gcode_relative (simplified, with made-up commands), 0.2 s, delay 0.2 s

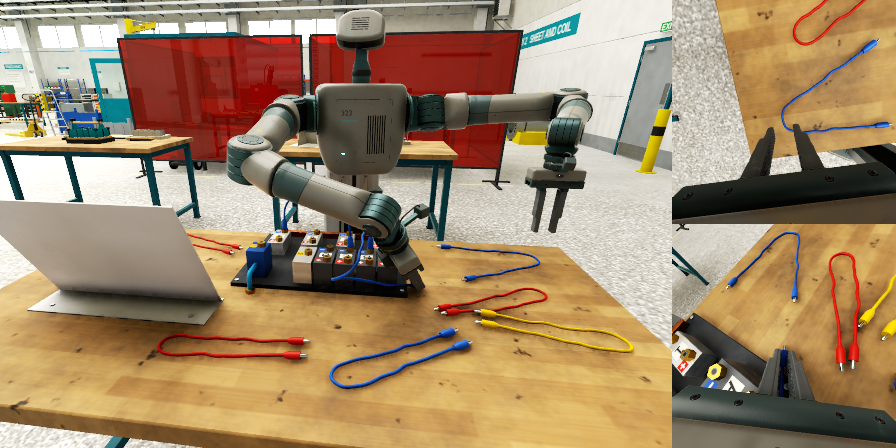R 587 65 884, -36 47 -81, 93 22 -28, 13. L 465 459 964, 0 0 -100, -22 -98 0, 34. Base. Camera 1325 -202 1327, -93 9 -36, 9 100 0

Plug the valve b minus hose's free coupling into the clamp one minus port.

T1 G91 G1 X-9.8 Y-0.5 Z39.8 A-6.0 B1.3 C-1.8 S0.4
